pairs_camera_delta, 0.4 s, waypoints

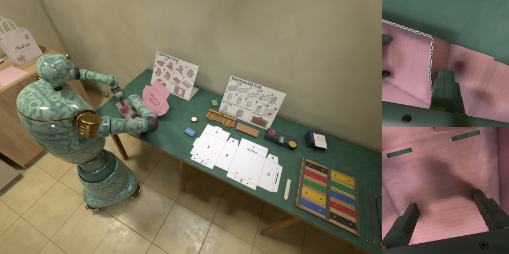R -399 -55 1428, -3 62 78, -77 48 -42, 80. L -536 -168 1456, 23 83 50, -60 -29 75, 0. Base. Camera 1109, 3 -62 -78

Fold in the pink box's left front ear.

R: position x=-1 y=+4 z=+4 rotation rx=+0.1 ry=+0.1 rz=+0.2 grip=+1 | L: position x=+31 y=+45 z=-21 rotation rx=-7.7 ry=-1.8 rz=+0.7 grip=+1 | base forward=+0 left=+0 turn_left=+0.0
